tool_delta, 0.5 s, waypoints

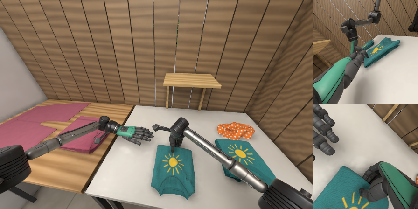R 81 524 364, -4 97 -26, 15 26 95, 23, tips 15 28 124, 21 67 125, 4 65 125, -13 65 121, -28 70 109. L -116 510 380, 46 89 -8, -88 46 13, 30, tips 55 -104 75, 27 -144 97, 4 -153 102, -18 -144 97, -40 -123 85. Base. Camera 1343, -1 54 84, 100 1 0

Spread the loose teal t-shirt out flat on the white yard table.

R500492505512499499477t502525492i500486497m500490498r500493500l501491500 L500500500499500499500t501500499i500500500m500500500r500500500l500499500 B499500500
